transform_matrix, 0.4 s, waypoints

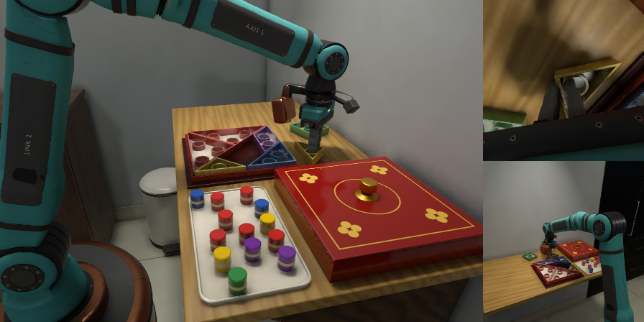R 760 132 20, 0 0 -100, -62 -79 0, 12. Camera 499 -579 366, 8 88 -46, 100 -10 0
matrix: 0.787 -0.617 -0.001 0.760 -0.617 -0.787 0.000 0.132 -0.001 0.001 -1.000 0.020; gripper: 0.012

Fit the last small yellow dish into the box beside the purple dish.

matrix: 0.674 -0.738 -0.003 0.750 -0.738 -0.674 -0.001 0.133 -0.002 0.003 -1.000 0.067; gripper: 0.008
